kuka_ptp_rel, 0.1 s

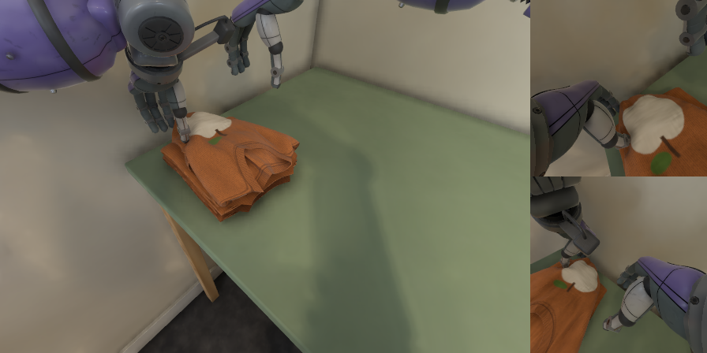R joints 143 14 -90 67 106 -62 -5, 629 67 954, 0 0 -100, 53 85 0, 72, tips 15 4 125, 21 91 126, 4 90 125, -12 91 121. L joints 139 45 -93 109 67 -104 108, 562 207 874, -3 -4 -100, -66 -75 5, 46, tips 15 -16 125, 21 -77 125, 4 -77 125, -12 -78 122. Torso joints 243. Base. Head 6 46. Camera 214 8 1126, 69 7 -72, 10 -100 0

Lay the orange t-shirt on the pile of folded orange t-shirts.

R: GRIP(73.0)
L: PTP_REL {A1 -0.62, A2 0.06, A3 -0.21, A4 0.19, A5 -0.55, A6 0.36, A7 0.34}
L: GRIP(46.1)
